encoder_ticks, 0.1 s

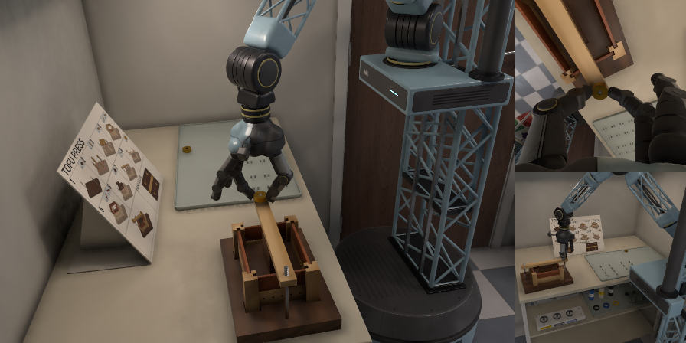R joints -42 41 -6 97 7 42 63, 614 428 161, 0 1 -100, 86 -51 -1, 25, tips 0 -26 175, 30 95 176, 0 23 177, -30 95 177. Torso joints 580. Camera 752 1290 687, -13 -87 -48, -98 18 -4
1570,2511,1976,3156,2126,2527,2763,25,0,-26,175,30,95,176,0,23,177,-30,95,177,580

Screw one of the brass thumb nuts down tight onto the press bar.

1518,2517,1906,3155,2186,2535,2979,10,0,-7,168,30,95,177,0,-4,166,-30,94,177,580
